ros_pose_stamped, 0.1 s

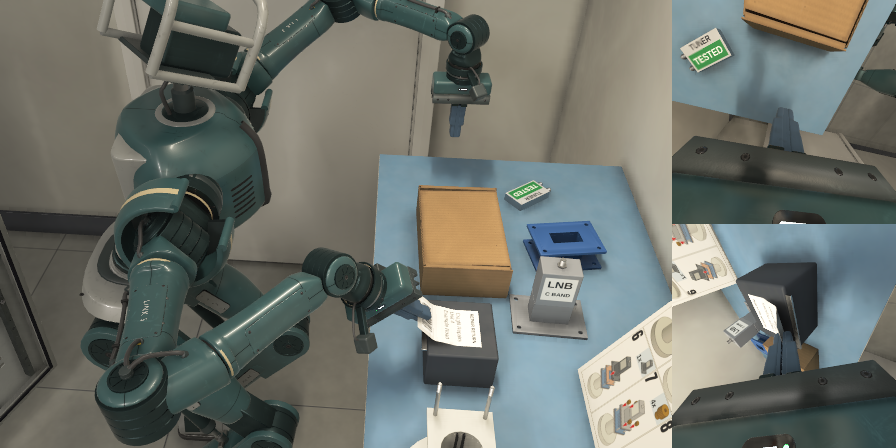R 443 -260 106, 67 31 -67, -71 1 -70, 0. L 517 223 143, 0 -1 -100, -100 -4 0, 0. Base. Camera 359 -1038 935, -5 76 -64, 100 7 1
right_pose: {position: {x: 0.4426, y: -0.2599, z: 0.1059}, orientation: {x: -0.686, y: 0.605, z: -0.163, w: 0.369}}
right_gripper: {position: 0.0001}
left_pose: {position: {x: 0.5172, y: 0.2228, z: 0.1426}, orientation: {x: 0.722, y: -0.692, z: 0.000, w: 0.003}}
left_gripper: {position: 0.0000}
base: {forward: 0.0000, left: 0.0000, turn_left: 0.000}

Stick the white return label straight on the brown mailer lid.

right_pose: {position: {x: 0.4386, y: -0.2602, z: 0.1259}, orientation: {x: -0.686, y: 0.605, z: -0.163, w: 0.369}}
right_gripper: {position: 0.0000}
left_pose: {position: {x: 0.5170, y: 0.2227, z: 0.1428}, orientation: {x: 0.722, y: -0.692, z: 0.000, w: 0.003}}
left_gripper: {position: 0.0036}
base: {forward: -0.0002, left: 0.0002, turn_left: 0.000}
